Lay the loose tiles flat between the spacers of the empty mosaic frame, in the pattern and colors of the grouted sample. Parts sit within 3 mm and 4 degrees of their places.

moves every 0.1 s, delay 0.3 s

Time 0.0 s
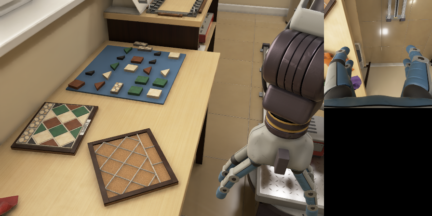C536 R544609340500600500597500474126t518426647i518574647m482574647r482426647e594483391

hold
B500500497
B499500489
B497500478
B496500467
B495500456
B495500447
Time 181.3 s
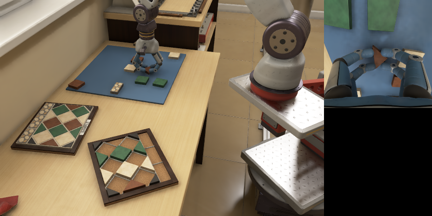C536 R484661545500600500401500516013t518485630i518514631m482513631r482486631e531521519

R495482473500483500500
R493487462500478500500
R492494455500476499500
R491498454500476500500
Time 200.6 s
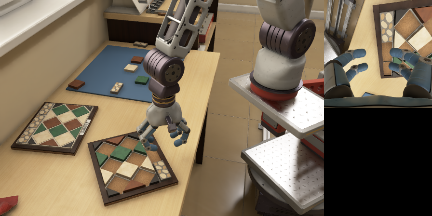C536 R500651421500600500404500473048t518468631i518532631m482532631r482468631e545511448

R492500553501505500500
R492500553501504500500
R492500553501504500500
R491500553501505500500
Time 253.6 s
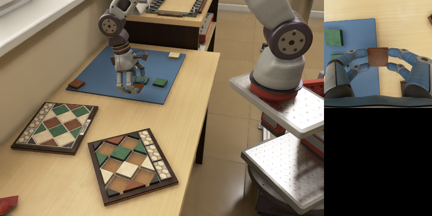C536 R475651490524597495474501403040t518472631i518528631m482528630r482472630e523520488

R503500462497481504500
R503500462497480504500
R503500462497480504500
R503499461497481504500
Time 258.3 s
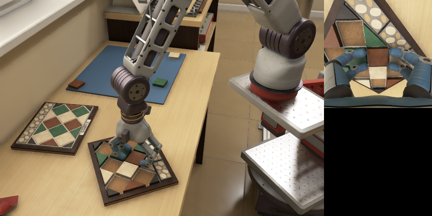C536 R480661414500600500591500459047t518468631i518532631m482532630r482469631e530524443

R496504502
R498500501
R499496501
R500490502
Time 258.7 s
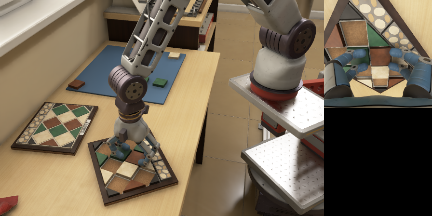C536 R478661415500600500591500459048t518468631i518532631m482532630r482469630e529525444

R502484507500502500500
R503480515500506500500
R505480527500509500500
R508486539500510500500
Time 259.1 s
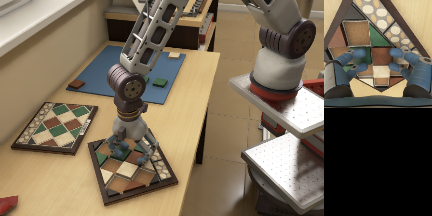C536 R478659415500600500591500459048t518468631i518532631m482532630r482468631e530524445

R510492548500511500500
R511497550500512500500
R511499551500511500500
R511500551501511500500
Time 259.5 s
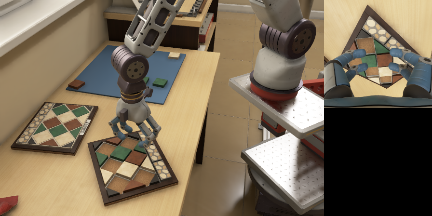C536 R480652426500600500586500449048t518468631i518532631m482532630r482468631e534516453

R511500551501511500500
R511501550500511500500
R511500550500511499500
R511500551501511499500
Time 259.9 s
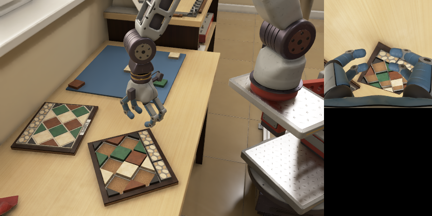C536 R485651449500600500576500435048t518468631i518532631m482532630r482468631e537511464

R510500551501512500500
R510500550501512500500
R511500550501511500500
R511500551501511500500
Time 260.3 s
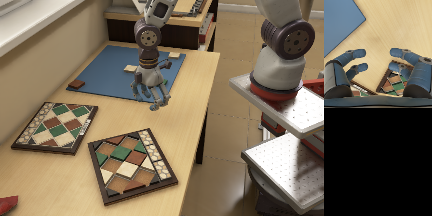C536 R490651470500600499564499423048t518468631i518532631m482532630r482468631e539508476

R510500551500511500500
R510500550500511500500
R511500550501511500500
R511500550501511500500
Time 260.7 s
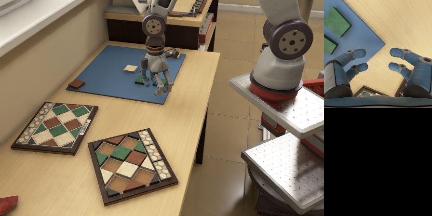C536 R494651493500600500549500413048t518468631i518532631m482532630r482468631e541506488

R510500551501511499500
R510500551501512499500
R510500551501512500500
R511500550501511500500
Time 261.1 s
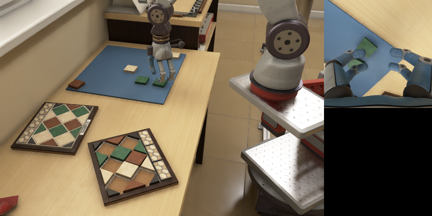C536 R499651514500600499534500406048t518468631i518532631m482532630r482468631e544506500

R511500550500511500500
R510500551500511500500
R510500551501511500500
R510500550501511500500
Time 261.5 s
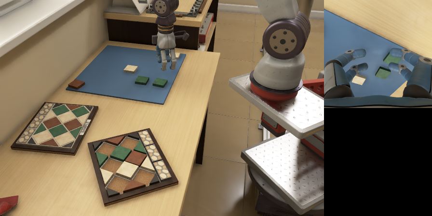C536 R504651537500600500517500402048t518468631i518532631m482532630r482468631e546507512

R511501550501511499500
R511504550501512499500
R509508544501512500500
R507511533501511500500
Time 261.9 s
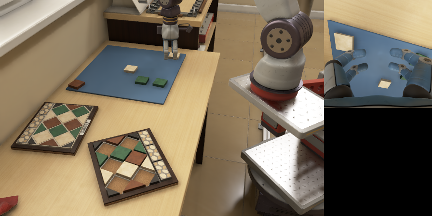C536 R508651559500600499501499400048t518468631i518532631m482532630r482468631e549510524

R504512521500509500500
R502511511500507500500
R500507504501504500500
hold
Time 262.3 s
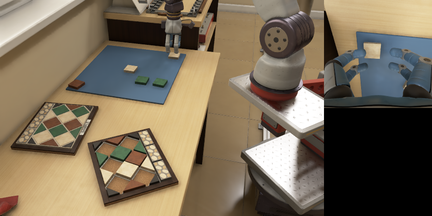C536 R512654577500600500484500401048t518468631i518532631m482532630r482468631e550516535

R500501499
hold
hold
hold
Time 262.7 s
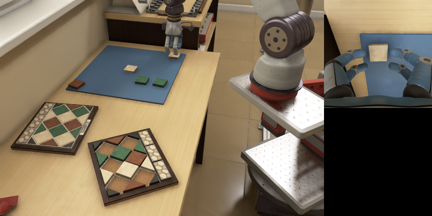C536 R513657580500600500477500403048t518468631i518532631m482532630r482468631e549518538

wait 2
R500504500
R501508499
R501510499
R500509500
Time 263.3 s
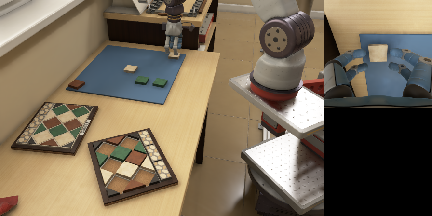C536 R513657580500600500477500403048t518468631i518532631m482532630r482468631e549518538

R500508500
R500505500
R500502500
hold
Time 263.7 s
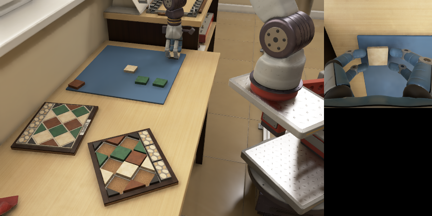C536 R513661580500600500477500403048t518468631i518532631m482532630r482468631e548520539

hold
Rt500503500i500496500m500497500r500503500
Rt500504500i500495500m500495500r500505500
Ri500495500r500505500
Rt500502500i500498500m500495500r500505500
R500501500t500502499i500497499m500498499r500502499
